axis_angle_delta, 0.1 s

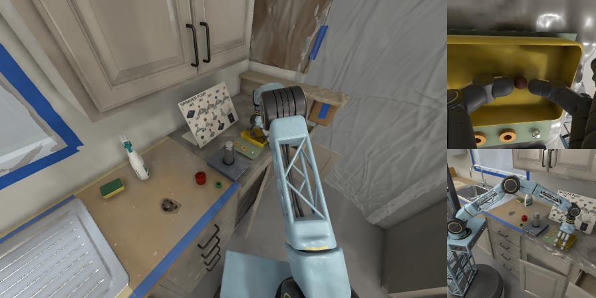R 873 125 944, -7 -12 -99, -50 -86 13, 18, tips 0 -22 158, 30 102 173, 0 19 160, -30 100 174. Base. Head 10 44. Camera 21 217 1640, 71 12 -70, 17 -99 0

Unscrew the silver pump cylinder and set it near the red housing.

position: 0.0 0.0 0.0; gripper: 2.1; thumb: 0.0 -0.2 0.0; index: 0.0 1.8 -1.2; middle: 0.0 0.2 0.0; ring: 0.0 1.8 -1.2
base: 0.0 0.0 0.0
